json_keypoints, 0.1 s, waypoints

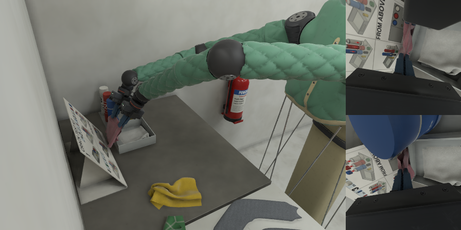R 996 -261 140, 45 36 -81, -78 -29 -56, 3. L 961 -178 141, 58 3 -81, -78 -29 -56, 2. Base. Camera 915 818 838, -17 -82 -55, -98 18 3
{"right": {"points": [941.1, -304.7, 237.7, 1004.4, -258.0, 146.4, 986.6, -264.6, 133.5]}, "left": {"points": [891.1, -180.8, 238.4, 952.0, -180.8, 134.4, 969.5, -174.4, 147.0]}, "base": [0.0, 0.0, 0.000]}

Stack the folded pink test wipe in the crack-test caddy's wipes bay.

{"right": {"points": [909.5, -316.6, 218.9, 972.4, -268.4, 127.9, 952.9, -275.9, 113.9]}, "left": {"points": [862.4, -190.6, 219.5, 923.8, -189.7, 115.9, 939.3, -183.8, 127.1]}}
